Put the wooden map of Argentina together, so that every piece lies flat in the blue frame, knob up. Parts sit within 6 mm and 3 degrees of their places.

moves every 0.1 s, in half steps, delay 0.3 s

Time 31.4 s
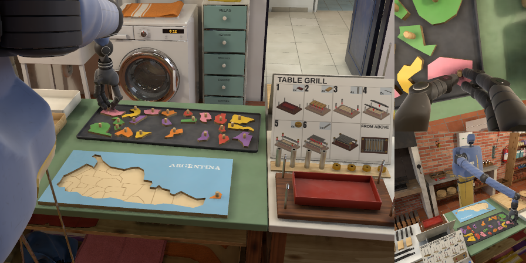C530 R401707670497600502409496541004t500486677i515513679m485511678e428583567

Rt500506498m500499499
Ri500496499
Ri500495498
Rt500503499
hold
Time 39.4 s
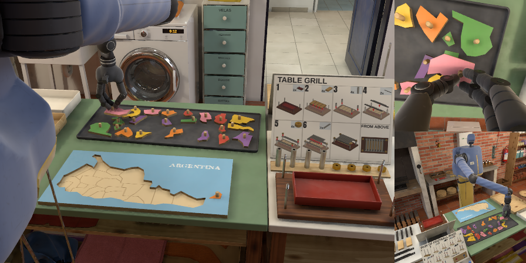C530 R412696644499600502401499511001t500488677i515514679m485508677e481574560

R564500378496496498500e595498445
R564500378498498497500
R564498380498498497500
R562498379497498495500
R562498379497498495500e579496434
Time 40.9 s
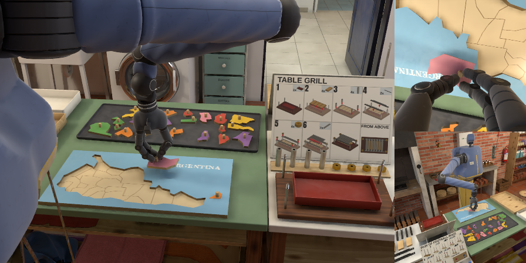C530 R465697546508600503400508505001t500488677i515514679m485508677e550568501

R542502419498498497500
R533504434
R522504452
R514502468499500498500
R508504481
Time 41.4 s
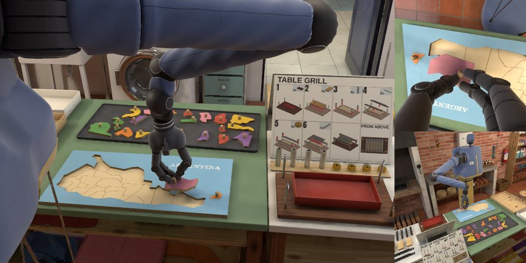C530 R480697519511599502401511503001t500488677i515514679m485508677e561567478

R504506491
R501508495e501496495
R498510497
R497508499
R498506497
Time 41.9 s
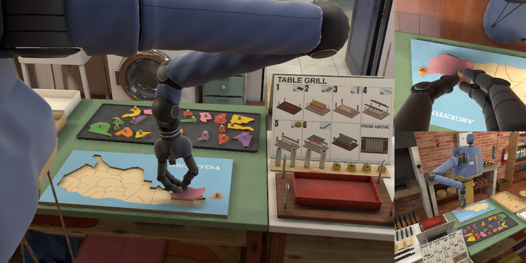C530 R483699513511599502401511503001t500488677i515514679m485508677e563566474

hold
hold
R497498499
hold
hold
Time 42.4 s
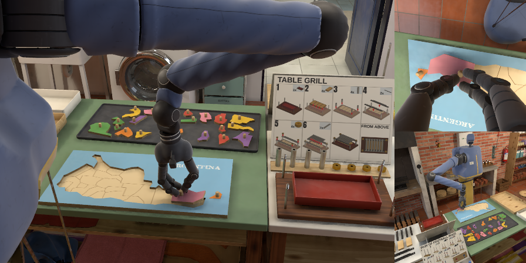C530 R483702513511599502401511503001t500488677i515514679m485508677e563567474

hold
hold
hold
R497496502
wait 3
R501504502499498498500
R503512505497498499500
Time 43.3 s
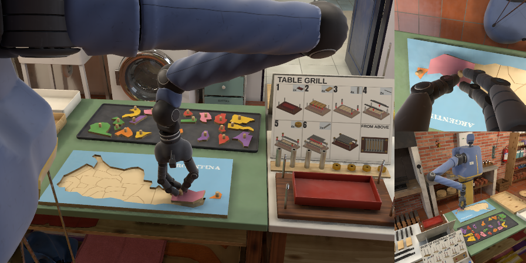C530 R483702514511599502401511503001t500488677i515514679m485508677e562567475

R500512504
R498506501497500499500
R493500497
R491498496500500500500
R493500497500500507500
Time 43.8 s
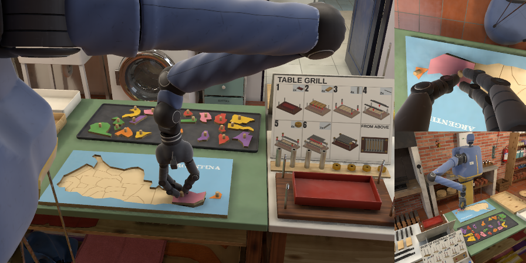C530 R484704515512599500401512502001t500488677i515514679m485508677e561568477

R502504499498500513500
R506506499499500517500
R504506500499500517500
R503506498499500514500
R503506498499500510500
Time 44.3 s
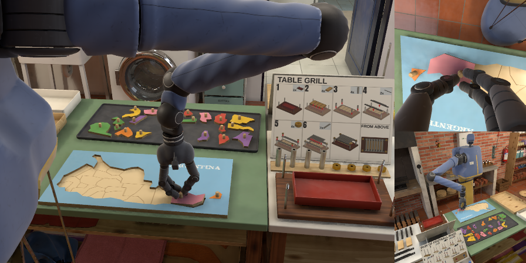C530 R483706515504600499400504502001t500488677i515514678m485508677e564567471

hold
R498504497501500502500
hold
hold
R498496497
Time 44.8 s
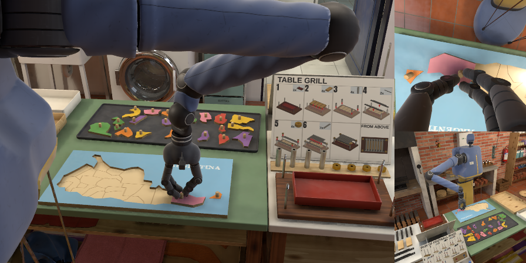C530 R484706515497600498400497501000t500488677i515514678m485508677e565566466

R497488495
R494480494503500489500
R491476496504500479500t500503499i500493498
R490482499503500477500
R490492499501500483500
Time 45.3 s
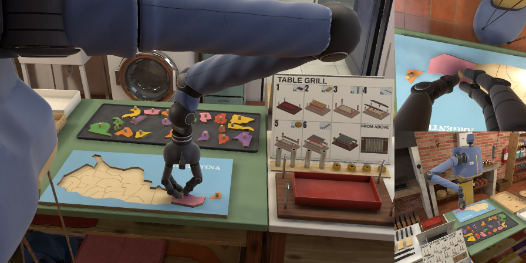C530 R484705514499600499400499501001t500488677i515515678m485508677e565565466

R495496499501500490500
hold
hold
R496498498499500498500
hold
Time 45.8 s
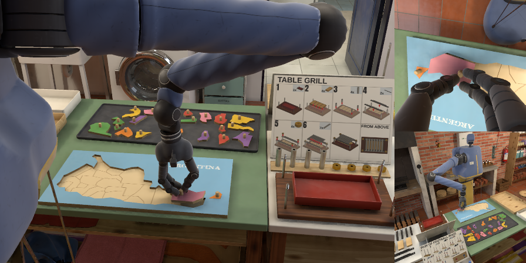C530 R483702514511599500401511502001t500488677i515514679m485508677e562568475

hold
R499500498503498498500
R501504497507498496500
R501506497e502498496
R499506498
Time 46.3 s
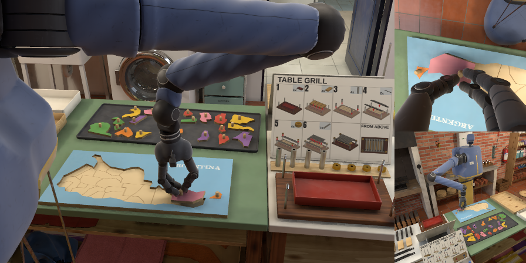C530 R483703515512599501401512501001t500488677i515514679m485508677e562569476

R495502499502500499500
R489500497
R493500497499500505500
R501502497498500513500
R505506497499500517500
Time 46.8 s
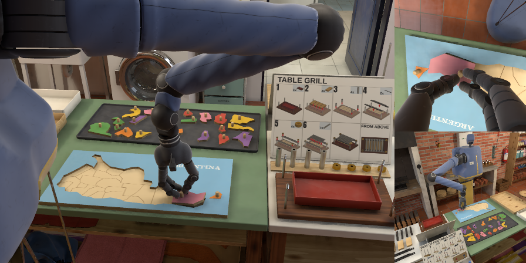C530 R483705514514599504401514501001t500488677i515514679m485508677e561569478

R506506499499498517500
R504506500499498514500
R503506498499500510500
hold
R501506497501500502500
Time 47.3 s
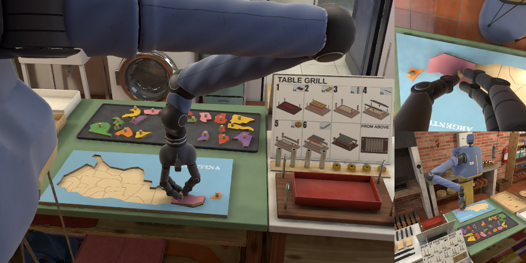C530 R483706515501600502400501500001t500488677i515514678m485508677e565566467

hold
hold
R498498497
R498488497500500500500
R499482498493500497500
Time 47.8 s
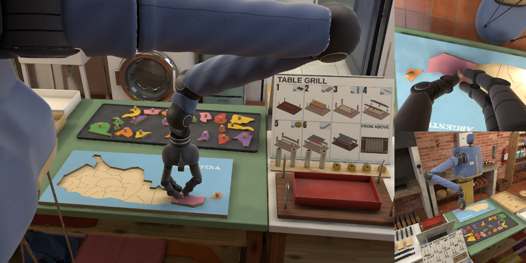C530 R484706515498600501400498501001t500488677i515514678m485508677e566566464

R496480500487500494500
R495486503486500492500
R497492502489500493500
R498496501493500497500
hold
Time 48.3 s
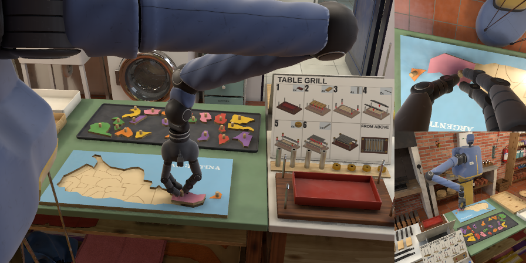C530 R484703515501600494400501501001t500488677i515514678m485508677e564566470

hold
R497500495502498499500
R497504495
R497506495503498501500
R499506498
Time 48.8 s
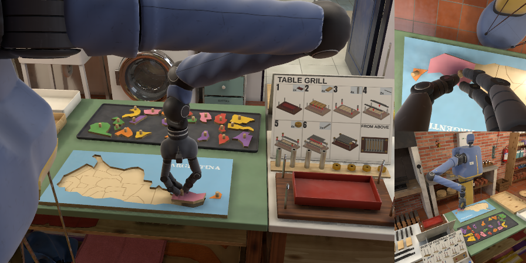C530 R484703515503600492400503500001t500488677i515514678m485508677e563566473

R498502501
R497500507
R496500505505500501500
R498502497509500504500
R500504493512500504500
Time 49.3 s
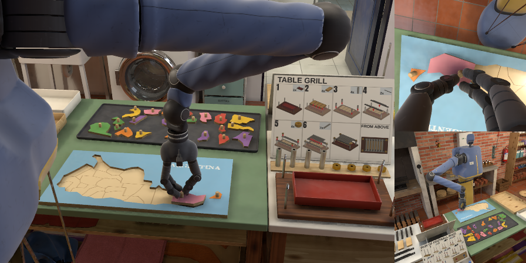C530 R484705515502600493400502499001t500488677i515514678m485508677e563567473

R500504493512502504500
R500504496509502504500
R500502496507500503500
hold
R498498497503500501500
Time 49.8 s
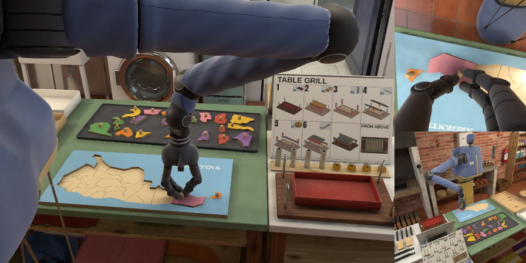C530 R484707514499600502400499500001t500488677i515514678m485508677e566566464

hold
R497498499
hold
hold
Rt500502499i500497499
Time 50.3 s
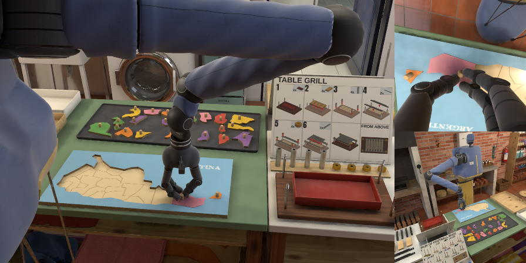C530 R484707514498600504400498500002t500487677i515515679m485508677e566566462

Rt500501500i500500501
Rt500498500i500502500m500502500
Rt500497500i500503500m500503500
Rt500496500i500504499m500505500
Rt500492499i500506499m500508500
Rt500492500i500503500m500508501
Ri500501500
Rt500499500
Rt500501500
R498492497m500501500
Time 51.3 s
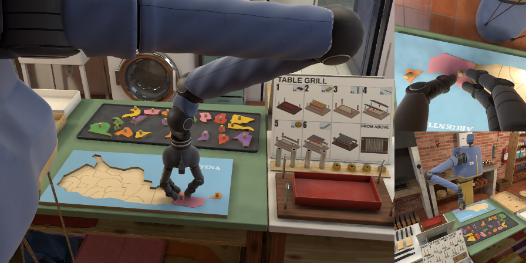C530 R484707514498600504400498500017t500479677i515520678m485517678e566566462

R495480496
R496470498
R499466503
R505466513500504500500t500502499i500498499m500499499
R513470530500510500500t500504499i500496499m500497499e502482499
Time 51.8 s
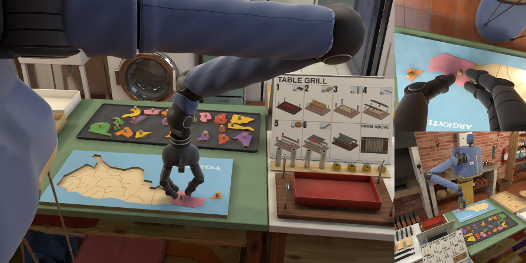C530 R484704514498600504400498500018t500479677i515520678m485519678e567565461

R524474551500518500500t500502500i500498500m500499500
R533478574500526500500t500503499i500498499m500498500
R541484592498534501500t500499501i500500501m500500501
R549490608498542501500
R553494615500544500500i500501501e488498547
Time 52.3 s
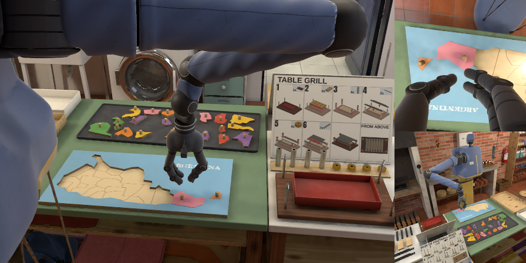C530 R489697525498600504401498513013t500482676i515517678m485517677e567561462

R553496615500544500500e485498553
R553496615502544499500e482504555
R553496615502544499500e480506556
R554494617502546499500
R552494618500544500500
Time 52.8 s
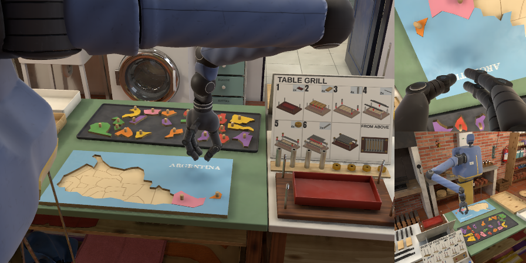C530 R504696556498600504414497551014t500481677i515517678m485517678e563561475

R553496615500544500500
R554496617502544499500
R553496615502544499500e458512579
R552496614502544499500e453512582
R553496615502544499500e445520587
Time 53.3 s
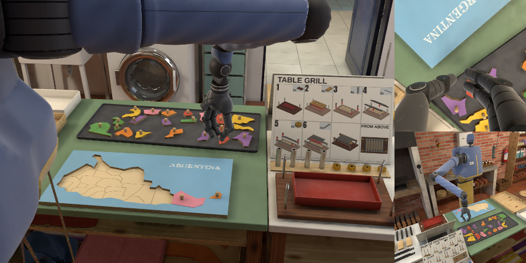C530 R519696589499600503443497582014t500481677i515518679m485517678e555565493

R553498615502544499500e436524592
R550500610501542497500
R546504601501540497500
R540508586501534497500
R532512569501526497500
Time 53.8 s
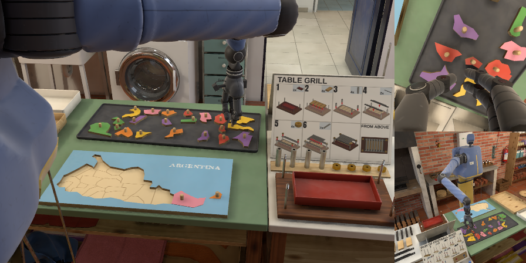C530 R534696621499600503481497598014t500481677i515518679m485517678e540569517

R522514552501520497500
R514512531502514496500
R510508517502508496500
R506504506
R498502501502502499500
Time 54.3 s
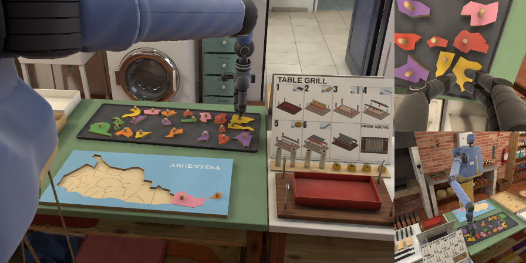C530 R542700639499600502505498600014t500481677i515518679m485517678e520575535

hold
hold
R497496495
hold
R496504498
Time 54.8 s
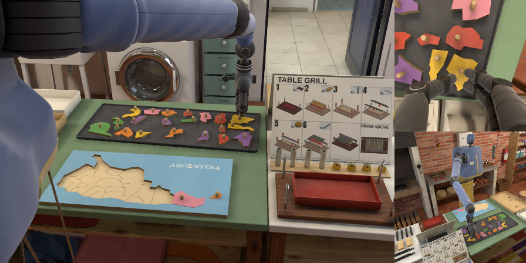C530 R543701641500600503507497600014t500481677i515518679m485517678e518576537

R497516499501498497500
R497524502
R497524499
R496514498
R499504494
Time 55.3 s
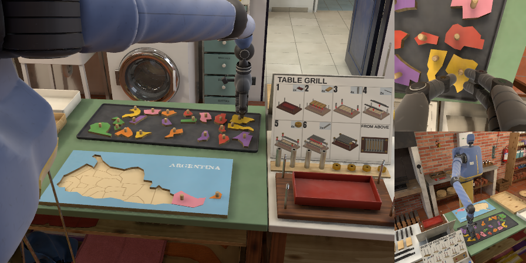C530 R543705641501600503506497600014t500481677i515518679m485517678e515579539

hold
Rt500505500i500495500m500496500
Rt500506500i500494500m500495500
Rt500506500i500494500m500495500
Rt500506500i500494500m500495500
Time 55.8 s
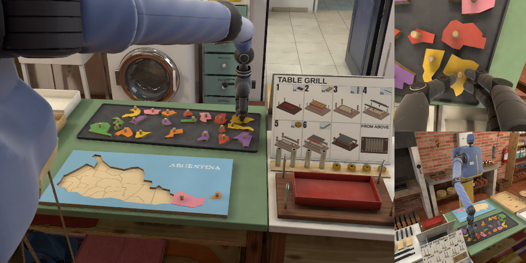C530 R544707642501600503506496600013t500482677i515517679m485517678e513581540

Rt500500499i500499499m500495500
Rm500494500
Rt500505498i500494498m500499499
Rt500507498m500499498
hold
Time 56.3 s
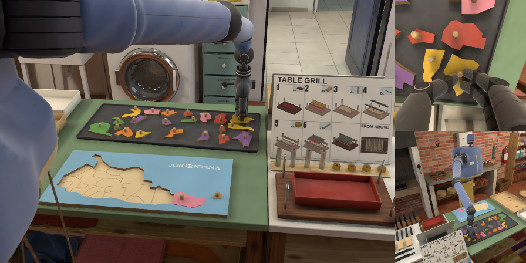C530 R543707642501600503506496600003t500485677i515514679m485509678e513581540

Ri500494498
hold
hold
R496482493
R496468493
R495458491
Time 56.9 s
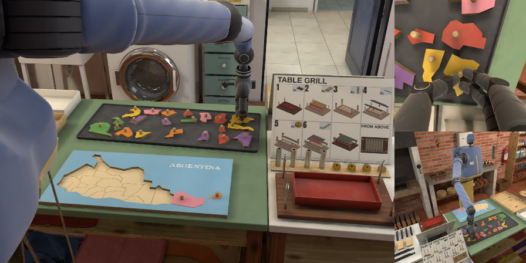C530 R543707642501600504506496600001t500487677i515513679m485508676e513581540

R490458487500498500500
R485466474500492500500e528478481
R473478458498484501500e537484468
R461482435498474501500e557494447
R449484414498464504500e568492434
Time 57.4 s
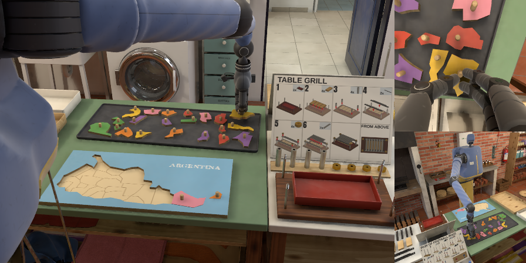C530 R542699639502600504503496600001t500487677i515513679m485508676e523574534

R437490395498456504500e570486426
R429494386497450502500
R426496384496448505500
R425496382494448506500
R427498383494448506500
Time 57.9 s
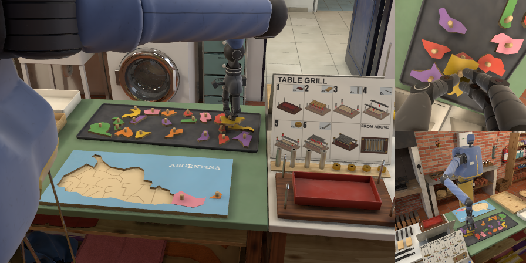C530 R528697616500600503469498595001t500488677i515513679m485508676e543569513

R426500381496448505500e534488444
R428500380496448505500
R426496381494448506500
R426498381494448506500
R426500384497450507500e519498461
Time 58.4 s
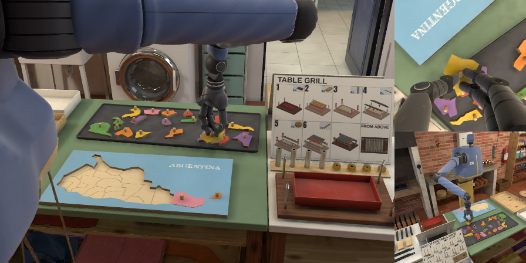C530 R508697584497600499428498569001t500488677i515513679m485508676e554566496

R426500381497448507500e516496465
R427498383495448508500e514498468
R427498383495450508500
R428500384497450507500
R432500391497452507500t500504499i500493497
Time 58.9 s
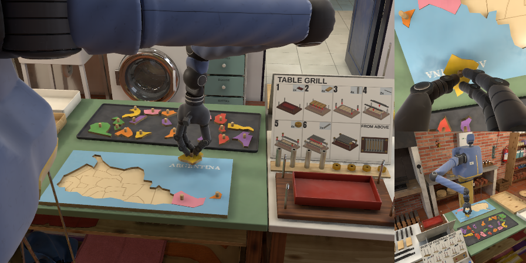C530 R489697552494600495404496528001t500488677i515513679m485508676e559565484

R439502402497458507500
R450502420496466505500e501508495
R459504436498472504500e501506497
R471504455498480504500e500512493
R480502470499488503500
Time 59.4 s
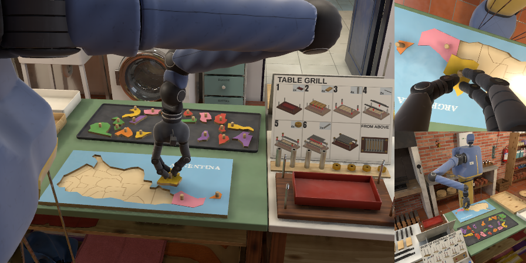C530 R472697525493599490401491488001t500487677i515513679m485508676e560567480

R488504484498494501500
R494508490498496501500
R495510496
R498510497
R497508499
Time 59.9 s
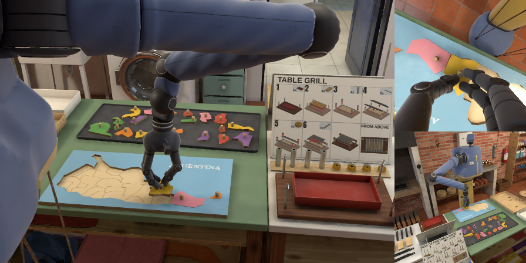C530 R468699518492599488403489477001t500487677i515513679m485508676e560570480

R497504499
hold
R499498498
hold
hold
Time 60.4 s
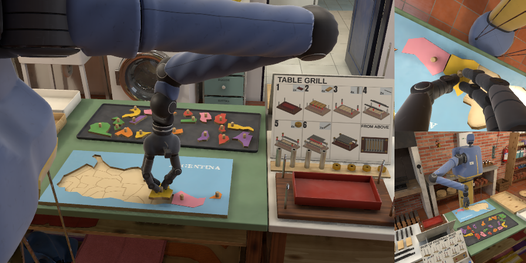C530 R467702518492599488403489476001t500487677i515513679m485508676e560571481

hold
R496504498502498499500
R495510496502494499500
R498510497
R499508498
R499504503
R500500507
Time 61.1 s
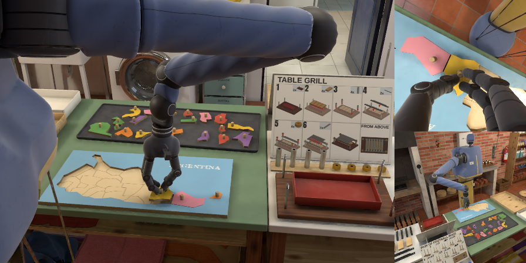C530 R467704517492599488404489474001t500487677i515513679m485508676e559572481

R499500503506500499500
R498502497510500497500
R497504495511500496500
R495504496511500496500
R497506495510500497500
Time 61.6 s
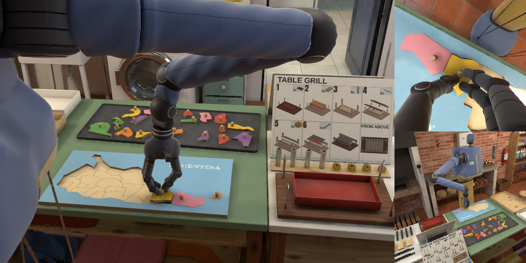C530 R468705518493599492404491473001t500487677i515513679m485508676e559573480

R497506495508500498500
hold
R498498497502500499500
hold
hold
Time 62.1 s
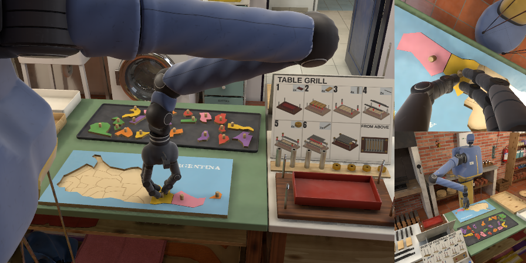C530 R467707518496600499404496473001t500488677i515513679m485508676e560574479

hold
Rt500503499i500495498
Rt500501499i500498499
Rt500499500i500501500m500501500
R497498499t500498500i500502500m500503500
Rt500496500i500503500m500504500
Rt500495500i500504500m500505500
Rt500492500i500505499m500507501
Rt500492500i500503499m500507501
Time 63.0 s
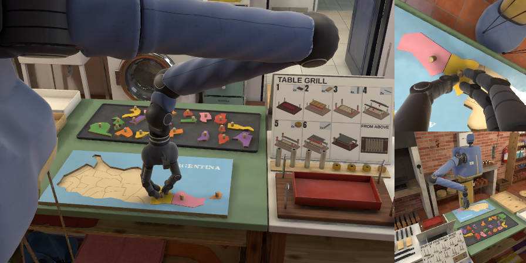C530 R467707518496600499404496473005t500486677i515516679m485510676e560574479

hold
Rt500496500m500503501
R499496498
R498486497t500499500
R498474497t500502500m500501500
